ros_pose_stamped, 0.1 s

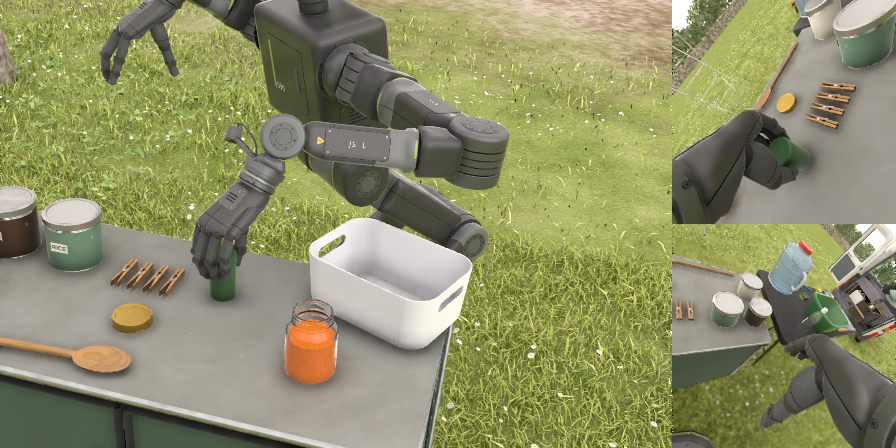R 435 41 238, 0 0 -100, 100 0 0, 96, tips 15 -12 123, 21 106 124, 4 106 125, -13 107 122, -28 104 102. L 452 439 58, 0 0 -100, -98 -22 0, 35, tips 15 -20 124, 21 -70 125, 4 -70 126, -12 -65 122, -28 -67 109. Camera 863 1426 732, -46 -74 -49, -86 50 6
right_pose: {position: {x: 0.4349, y: 0.0408, z: 0.2379}, orientation: {x: -0.707, y: -0.707, z: 0.001, w: 0.001}}
right_gripper: {position: 0.0960}
right_thumb: {thumb_x: 0.0149, thumb_y: -0.0120, thumb_z: 0.1231}
right_index: {index_x: 0.0211, index_y: 0.1056, index_z: 0.1242}
right_middle: {middle_x: 0.0039, middle_y: 0.1063, middle_z: 0.1253}
right_ring: {ring_x: -0.0126, ring_y: 0.1067, ring_z: 0.1216}
right_little: {little_x: -0.0282, little_y: 0.1043, little_z: 0.1022}
left_pose: {position: {x: 0.4515, y: 0.4393, z: 0.0584}, orientation: {x: 0.780, y: -0.626, z: 0.000, w: 0.001}}
left_gripper: {position: 0.0350}
left_thumb: {thumb_x: 0.0152, thumb_y: -0.0201, thumb_z: 0.1243}
left_index: {index_x: 0.0212, index_y: -0.0705, index_z: 0.1254}
left_middle: {middle_x: 0.0041, middle_y: -0.0699, middle_z: 0.1256}
left_ring: {ring_x: -0.0123, ring_y: -0.0651, ring_z: 0.1216}
left_little: {little_x: -0.0275, little_y: -0.0666, little_z: 0.1092}

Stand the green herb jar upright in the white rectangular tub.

right_pose: {position: {x: 0.4351, y: 0.0409, z: 0.2378}, orientation: {x: -0.707, y: -0.707, z: 0.000, w: 0.001}}
left_pose: {position: {x: 0.4519, y: 0.4395, z: 0.0638}, orientation: {x: 0.780, y: -0.626, z: 0.000, w: 0.001}}
left_gripper: {position: 0.0200}
left_thumb: {thumb_x: 0.0161, thumb_y: -0.0298, thumb_z: 0.1224}
left_index: {index_x: 0.0210, index_y: -0.0657, index_z: 0.1245}
left_middle: {middle_x: 0.0041, middle_y: -0.0673, middle_z: 0.1247}
left_ring: {ring_x: -0.0123, ring_y: -0.0657, ring_z: 0.1216}
left_little: {little_x: -0.0274, little_y: -0.0661, little_z: 0.1092}
